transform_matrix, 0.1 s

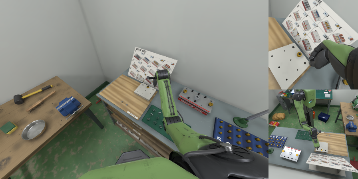R 611 -264 119, 0 0 -100, 94 -35 0, 4, tips 15 36 124, 24 55 125, 6 56 125, -10 42 56. Base. Camera 126 -12 675, 63 -10 -77, -15 -99 0
matrix: 0.345 0.939 -0.003 0.611 0.939 -0.345 0.001 -0.264 0.000 -0.003 -1.000 0.119; gripper: 0.004; thumb: 0.015 0.036 0.124; index: 0.024 0.055 0.125; middle: 0.006 0.056 0.125; ring: -0.010 0.042 0.056
base: 0.000 0.000 0.000

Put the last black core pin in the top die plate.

matrix: 0.393 0.919 0.002 0.624 0.919 -0.393 0.000 -0.286 0.001 0.002 -1.000 0.119; gripper: 0.000; thumb: 0.016 0.047 0.121; index: 0.022 0.049 0.123; middle: 0.006 0.051 0.123
